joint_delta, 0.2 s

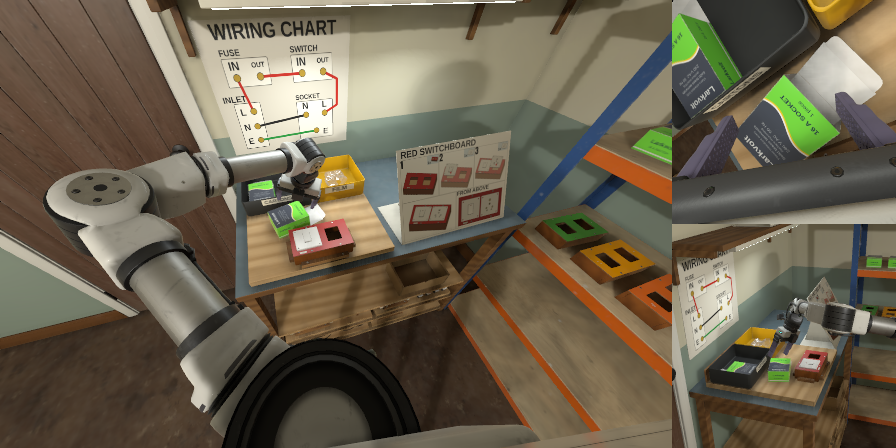R joints -52 109 101 105 100 74 -44, 808 54 113, 34 24 -91, -16 -94 -31, 99. Torso joints 660. Base. Camera 248 -9 600, 67 -8 -74, -12 -99 0

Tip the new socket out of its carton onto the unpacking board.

R386461459553503368692500 B500500500
